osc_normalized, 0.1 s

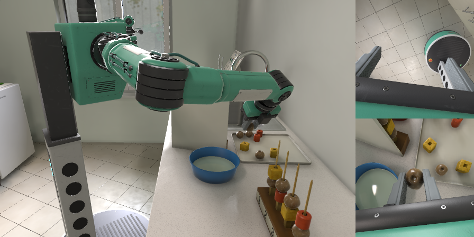R 423 -546 1070, 20 54 -82, 94 -34 1, 27. L 442 513 1218, 0 0 -100, 0 -100 0, 110. Base. Camera -229 -1082 1409, 51 78 -36, 84 -55 -1

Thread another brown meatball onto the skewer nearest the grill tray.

[-0.059, -0.057, 0.071, 0.002, -0.005, -0.201, 0.52, 0.000, 0.000, 0.000, 0.000, 0.000, 0.000, -1.00, 0.000, 0.000, 0.000]
